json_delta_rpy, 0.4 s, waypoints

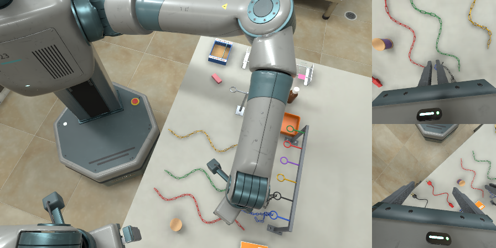R 640 63 177, 0 0 -100, 0 100 0, 128. L 641 381 30, 0 0 -100, -53 85 0, 15. Camera 678 240 797, -38 13 -92, 35 94 -1

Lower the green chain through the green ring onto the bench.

{"right": {"position": {"x": -0.2, "y": -0.1, "z": 0.1}, "rotation": {"roll": 0.1, "pitch": -0.1, "yaw": 0.0}}, "left": {"position": {"x": -52.5, "y": -46.0, "z": 31.6}, "rotation": {"roll": 0.0, "pitch": 0.0, "yaw": 1.4}}}
